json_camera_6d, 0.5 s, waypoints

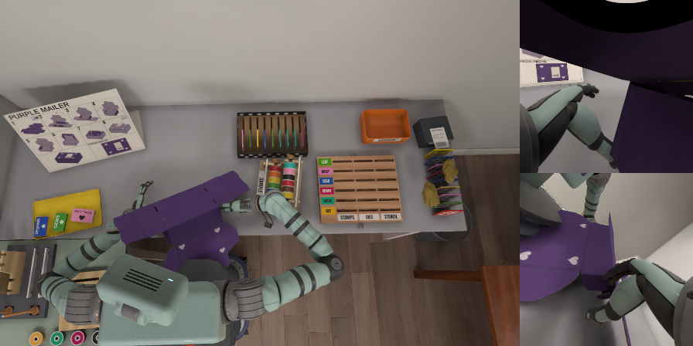R -107 146 1316, -42 24 88, -91 -14 -39, 57, tips 12 4 104, 18 74 105, 3 74 105. L -416 105 1383, 71 -6 70, 30 93 -22, 81, tips 13 31 89, 18 -111 90, 3 -111 91. Base. Camera 2206, -1 -27 -96
{"right": {"position": [-0.107, 0.146, 1.316], "rotation": [-0.026, 0.960, -0.278, -0.908, -0.139, -0.394], "gripper": 0.057, "thumb": [0.012, 0.004, 0.104], "index": [0.018, 0.074, 0.105], "middle": [0.003, 0.074, 0.105]}, "left": {"position": [-0.416, 0.105, 1.383], "rotation": [0.634, -0.364, -0.682, 0.297, 0.929, -0.221], "gripper": 0.081, "thumb": [0.013, 0.031, 0.089], "index": [0.018, -0.111, 0.090], "middle": [0.003, -0.111, 0.091]}, "base": [0.000, 0.000, 0.000]}

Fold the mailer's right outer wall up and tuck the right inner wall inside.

{"right": {"position": [-0.103, 0.157, 1.312], "rotation": [-0.025, 0.959, -0.281, -0.908, -0.139, -0.394], "gripper": 0.058, "thumb": [0.012, 0.004, 0.104], "index": [0.018, 0.074, 0.105], "middle": [0.003, 0.074, 0.105]}, "left": {"position": [-0.416, 0.105, 1.384], "rotation": [0.634, -0.369, -0.679, 0.301, 0.927, -0.223], "gripper": 0.081, "thumb": [0.012, 0.031, 0.089], "index": [0.018, -0.111, 0.090], "middle": [0.003, -0.111, 0.090]}, "base": [0.000, 0.000, 0.000]}
